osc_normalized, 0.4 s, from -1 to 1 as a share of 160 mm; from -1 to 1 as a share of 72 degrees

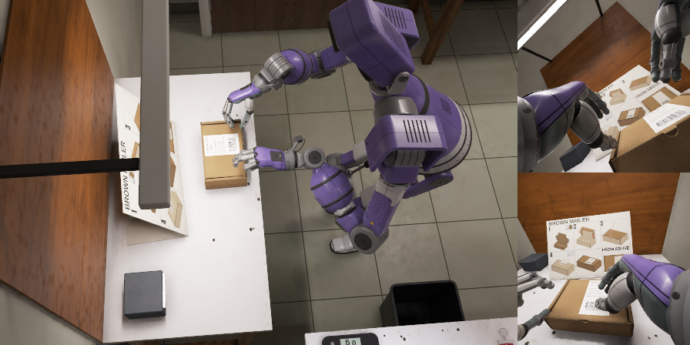R 510 -42 135, 18 63 -75, 98 -15 10, 18, tips 15 30 125, 21 63 125, 4 63 126, -13 64 122. L 507 95 122, 82 3 -58, -58 -1 -82, 44, tips 14 -9 125, 24 -68 125, 6 -68 125, -10 -40 66. Base. Camera 554 836 1614, -6 -43 -90, -100 8 3

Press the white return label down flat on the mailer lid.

[0.075, -0.282, 0.166, 0.000, -0.072, 0.001, 0.43, -0.001, -0.031, 0.000, 0.000, 0.027, 0.000, 0.000, 0.026, 0.000, 0.000, 0.026, 0.001, -0.070, 0.191, 0.128, 0.000, 0.000, 0.000, 0.17, 0.003, -0.018, 0.002, 0.000, -0.027, 0.000, 0.000, -0.026, 0.000, 0.000, 0.000, 0.000, 0.000, 0.000, 0.000]
